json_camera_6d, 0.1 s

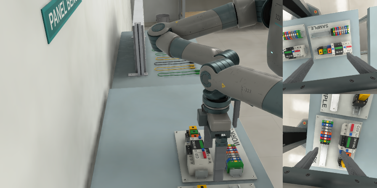R 306 116 1211, 6 88 47, -100 6 2, 88. L 199 181 882, 6 88 47, 0 47 -88, 128. Base. Camera 834, -6 -88 -47
{"right": {"position": [0.306, 0.116, 1.211], "rotation": [0.006, 0.472, -0.882, -0.998, 0.056, 0.023], "gripper": 0.088}, "left": {"position": [0.199, 0.181, 0.882], "rotation": [0.998, -0.051, -0.025, 0.003, 0.474, -0.880], "gripper": 0.128}, "base": [0.000, 0.000, 0.000]}

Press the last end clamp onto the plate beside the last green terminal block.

{"right": {"position": [0.270, 0.064, 1.190], "rotation": [0.006, 0.474, -0.880, -0.998, 0.058, 0.024], "gripper": 0.088}, "left": {"position": [0.198, 0.181, 0.882], "rotation": [0.998, -0.051, -0.025, 0.002, 0.474, -0.881], "gripper": 0.128}, "base": [0.000, 0.000, 0.000]}
